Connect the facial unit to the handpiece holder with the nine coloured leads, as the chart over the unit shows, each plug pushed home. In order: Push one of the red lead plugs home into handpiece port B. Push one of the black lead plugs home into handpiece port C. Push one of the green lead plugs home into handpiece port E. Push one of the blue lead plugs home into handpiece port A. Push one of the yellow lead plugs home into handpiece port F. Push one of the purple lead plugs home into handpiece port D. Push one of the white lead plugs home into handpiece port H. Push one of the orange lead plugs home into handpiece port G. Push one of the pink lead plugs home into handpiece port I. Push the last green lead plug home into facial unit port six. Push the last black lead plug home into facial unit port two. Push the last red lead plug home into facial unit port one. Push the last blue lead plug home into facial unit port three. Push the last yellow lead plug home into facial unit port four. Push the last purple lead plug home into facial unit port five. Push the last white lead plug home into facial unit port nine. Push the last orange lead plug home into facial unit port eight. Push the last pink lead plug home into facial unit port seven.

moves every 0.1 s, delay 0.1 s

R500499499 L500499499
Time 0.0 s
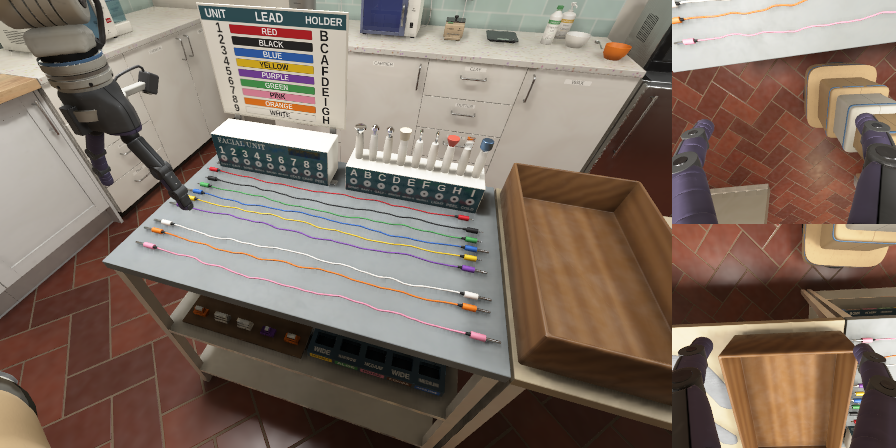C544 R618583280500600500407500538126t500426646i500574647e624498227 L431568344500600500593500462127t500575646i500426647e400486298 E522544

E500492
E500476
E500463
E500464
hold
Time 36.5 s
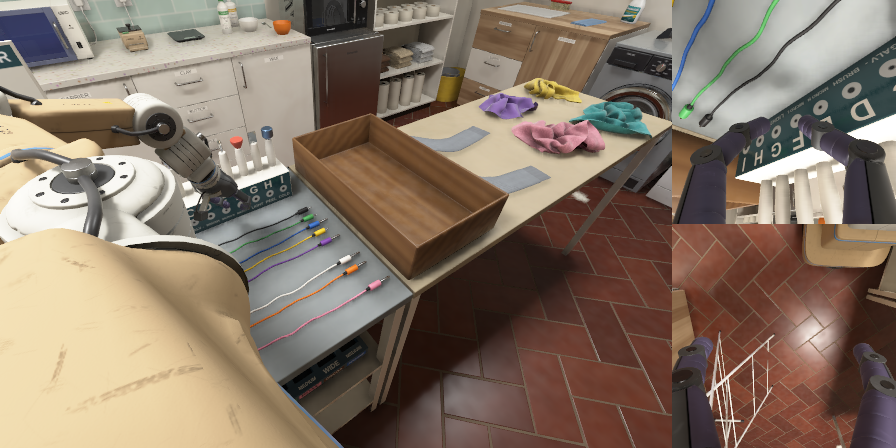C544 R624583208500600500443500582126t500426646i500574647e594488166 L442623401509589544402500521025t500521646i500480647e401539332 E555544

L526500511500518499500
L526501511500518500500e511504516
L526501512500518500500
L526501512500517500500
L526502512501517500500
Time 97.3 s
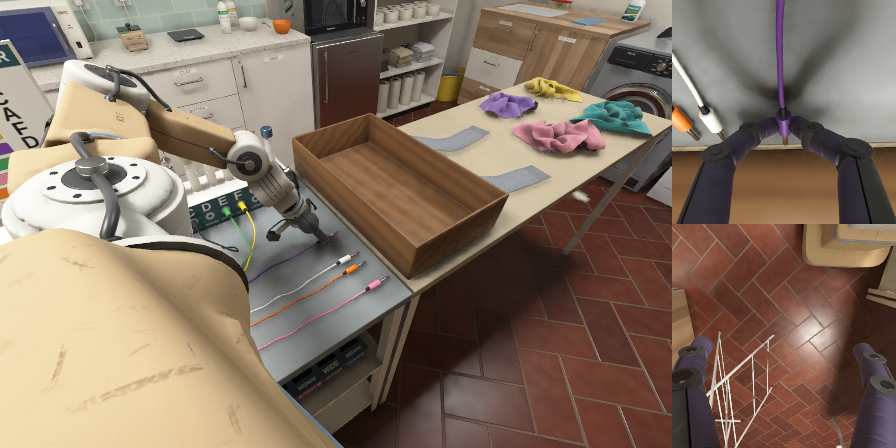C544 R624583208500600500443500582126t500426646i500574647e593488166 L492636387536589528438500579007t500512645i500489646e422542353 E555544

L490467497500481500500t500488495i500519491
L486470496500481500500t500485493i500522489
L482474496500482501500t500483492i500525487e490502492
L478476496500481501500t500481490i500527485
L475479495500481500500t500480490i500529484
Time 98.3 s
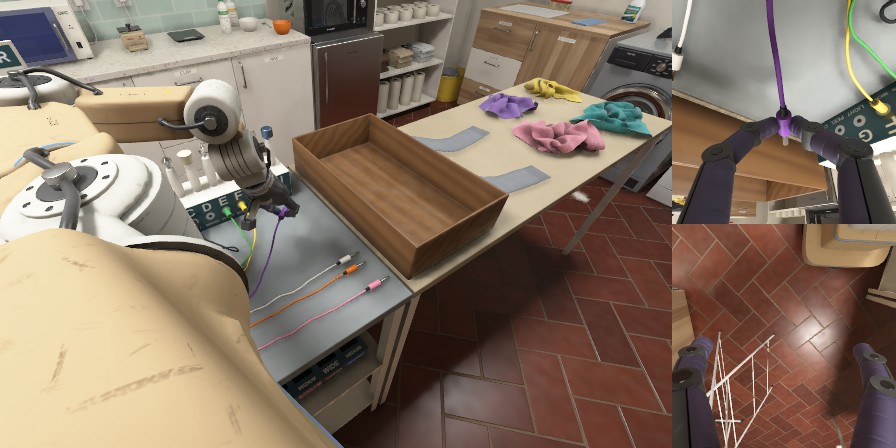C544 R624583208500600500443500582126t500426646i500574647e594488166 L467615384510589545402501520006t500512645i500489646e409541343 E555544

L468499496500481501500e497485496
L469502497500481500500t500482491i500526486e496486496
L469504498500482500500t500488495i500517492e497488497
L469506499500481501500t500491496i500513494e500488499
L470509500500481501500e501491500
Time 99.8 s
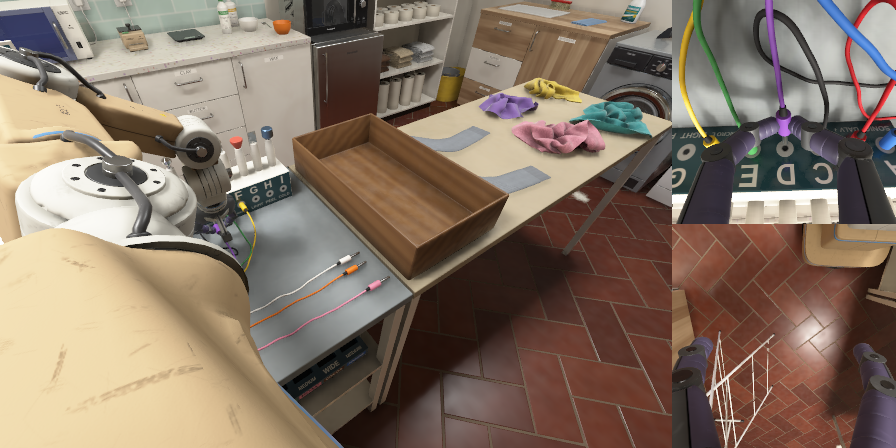C544 R624583208500600500443500582126t500426646i500574647e594488166 L428634391474589538417500444006t500511645i500489646e410535344 E555544

Lt500489495i500518492
L499498499t500490496i500516493
L497499502500501500500t500488495i500520491
L496499505500502500500t500487494
L496498505
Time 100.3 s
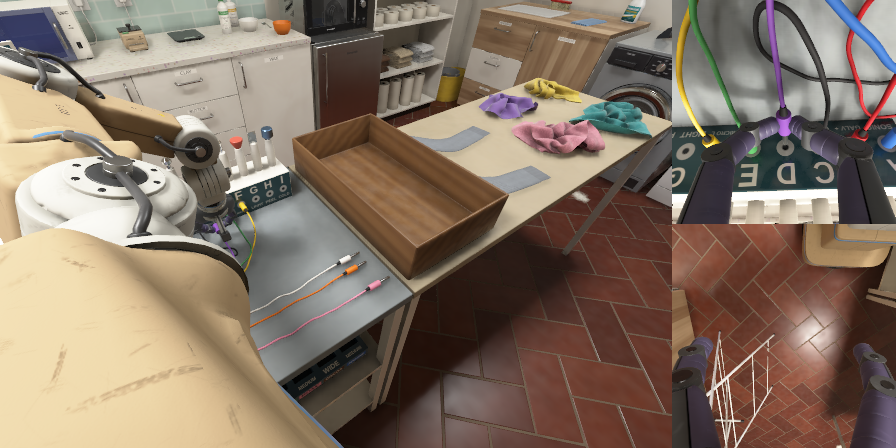C544 R624583208500600500443500582126t500426646i500574647e594488166 L427634392475589538416500445007t500512646i500489646e410535343 E555544

L496498503
L496498504
L496498505
L496498505
L496499504
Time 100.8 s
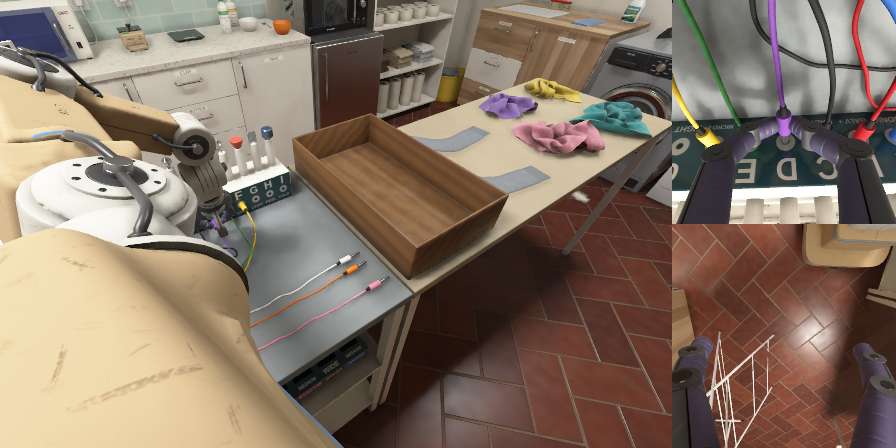C544 R624583208500600500443500582126t500426646i500574647e594488166 L425634395475589538416500445007t500512646i500489646e410534343 E555544

hold
L499498500t500485493i500522489
Lt500482491i500526486
Lt500479489i500530483
Lt500483492i500525487
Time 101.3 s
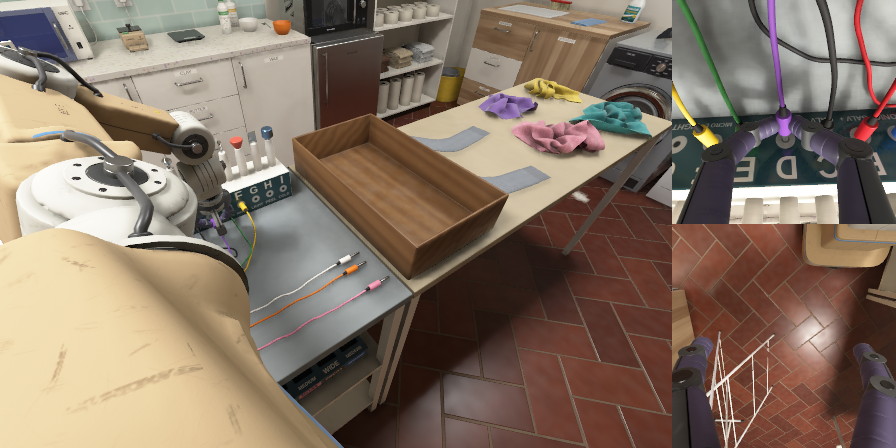C544 R624583208500600500443500582126t500426646i500574647e594488166 L424634396475589538416500446006t500512645i500489646e410535343 E555544

Lt500494498i500509497
Lt500501500i500499500
Lt500503500i500497500
Lt500505500i500495500
Lt500507500i500493500
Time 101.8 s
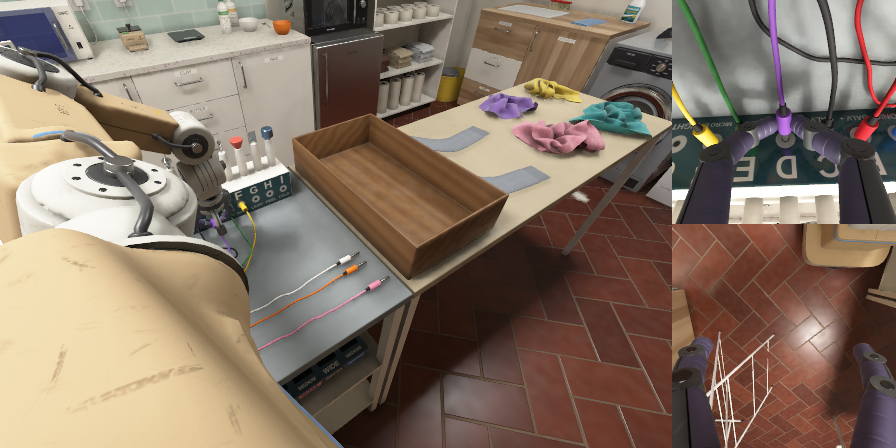C544 R624583208500600500443500582126t500426646i500574647e594488166 L424634396475589538416500446013t500515646i500486646e410534343 E555544

Lt500505500i500495500
Lt500502500
hold
L500498498
L500499498
L500501498500499500500
L499502499
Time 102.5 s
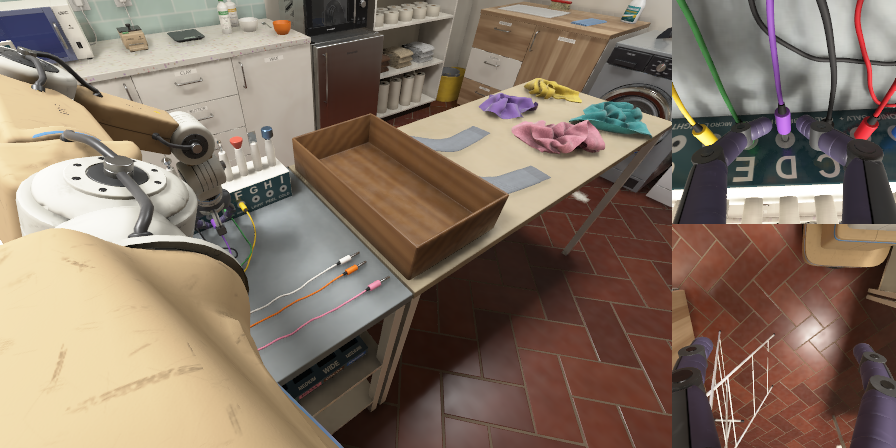C544 R624583208500600500443500582126t500426646i500574647e594488166 L424634396475589538416500445022t500520646i500481646e410535344 E555544

L499500499500499500500
hold
hold
hold
Lt500495500i500504500
hold
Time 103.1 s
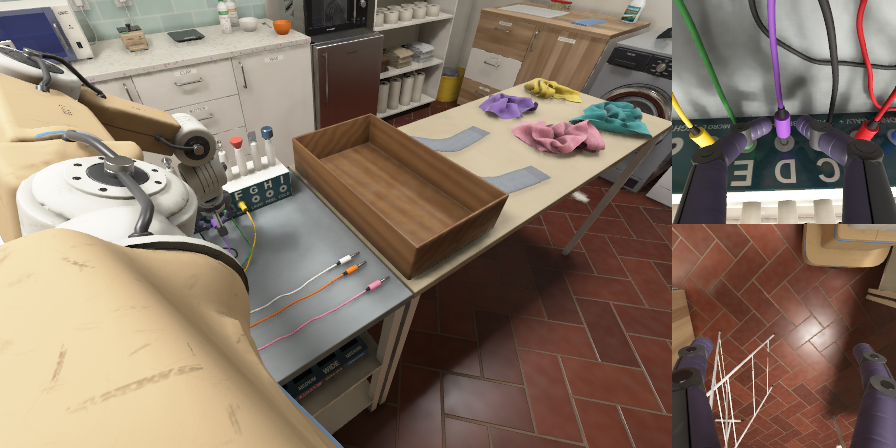C544 R624583208500600500443500582126t500426646i500574647e594488166 L424635396474589538417500444021t500519646i500482646e410535344 E555544

Lt500495500i500505500
Lt500495500i500505500
Lt500496500i500505500
Lt500495498i500507497
Lt500486493i500523489
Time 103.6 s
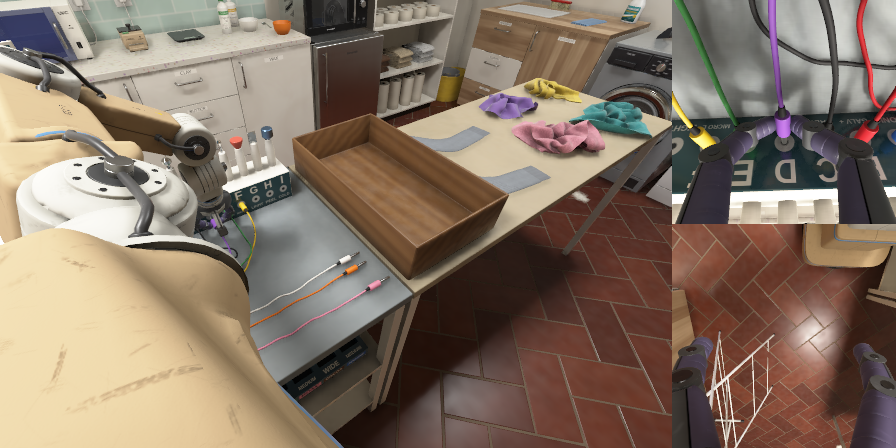C544 R624583208500600500443500582126t500426646i500574647e594488166 L424635396474589538417500444011t500513646i500486647e410535344 E555544

Lt500477487i500533480
L498499502t500480489i500530483
L494499507t500480490i500530483
L490499512500501500500
L488499515t500480489i500532482
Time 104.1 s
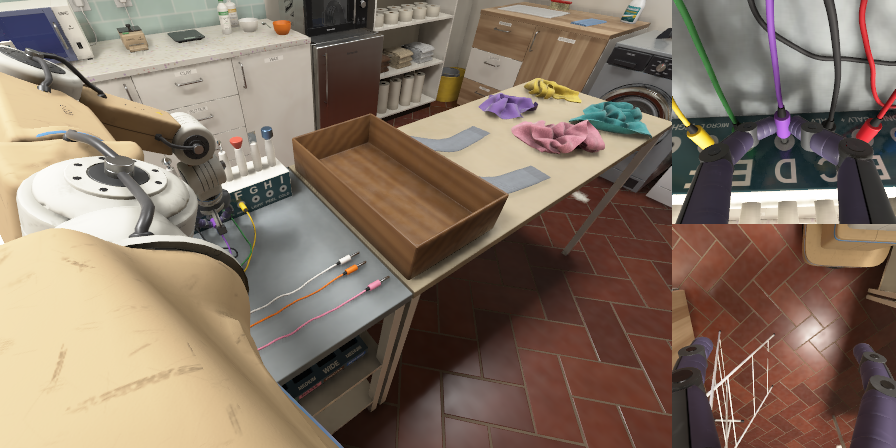C544 R624583208500600500443500582126t500426646i500574647e594488167 L422635398475590537416499445008t500511645i500487646e410535345 E555544

L490498513
L492499510
L496499504t500479489
L499499500t500478489i500533481
L500499498
